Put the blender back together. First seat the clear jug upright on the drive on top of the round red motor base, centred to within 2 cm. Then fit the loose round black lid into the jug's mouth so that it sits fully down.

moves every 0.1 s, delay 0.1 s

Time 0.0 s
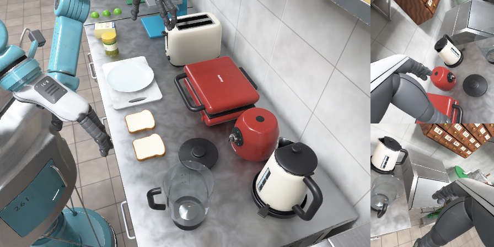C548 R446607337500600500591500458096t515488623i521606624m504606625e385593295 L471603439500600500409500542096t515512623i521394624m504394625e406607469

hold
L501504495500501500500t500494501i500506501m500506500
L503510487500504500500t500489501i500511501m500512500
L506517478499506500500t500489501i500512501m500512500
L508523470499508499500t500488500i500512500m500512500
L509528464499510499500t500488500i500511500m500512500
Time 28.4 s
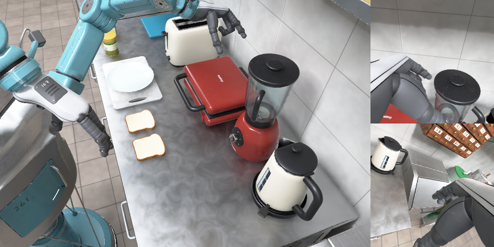C548 R446607337500600500591500459096t515488623i521606624m504606625e385593295 L527612427552571452430503428062t515506624i515401626m506456574e427611464

hold
hold
hold
hold
hold
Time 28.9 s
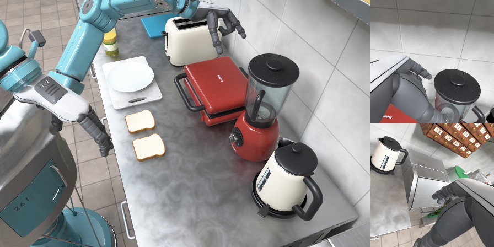C548 R446607337500600500591500459096t515488623i521606624m504606625e385593295 L527612427552571452430502429062t515506624i515401626m506456574e427611464

hold
hold
hold
hold
hold
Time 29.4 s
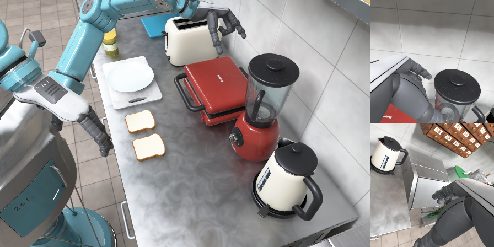C548 R446607337500600500591500459096t515488623i521606624m504606625e385593295 L527612427552571452430502429062t515506624i515401626m506456574e427611464

done
